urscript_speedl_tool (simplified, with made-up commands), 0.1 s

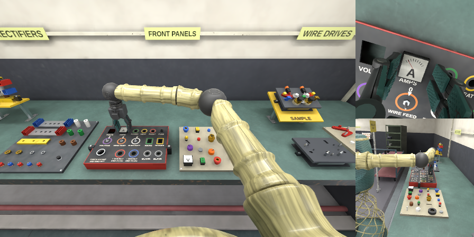R -322 543 616, 0 100 0, 100 0 0, 56. Base. Head -12 38. Camera 1427, 0 61 79, 100 0 0

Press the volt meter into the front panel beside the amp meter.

speedl(in_tool([-0.082, 0.143, -0.050, 0.01, 0.02, -0.41]), a=5)
rq_move(127)
set_base([0.000, 0.000, 0.00])
set_head([0.00, 0.00])
